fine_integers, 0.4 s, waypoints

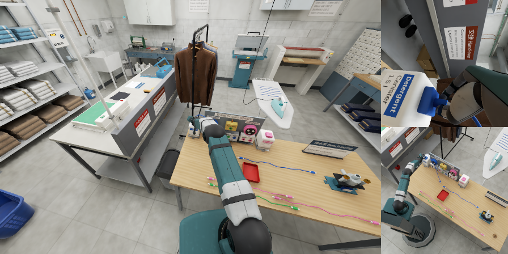R 876 72 979, 56 -43 -70, 68 73 9, 1, tips 11 37 123, 15 61 126, 6 45 62. Base. Camera 20 168 1726, 72 -5 -69, -7 -100 0
87618,7151,97941,9044,21858,-2571,112,1107,3680,12293,1531,6096,12619,602,4488,6222,0,0,0

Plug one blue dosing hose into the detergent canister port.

87137,6514,95972,9081,22037,-2757,0,1957,7113,10561,2362,2083,10373,595,4495,6221,-5,0,-6
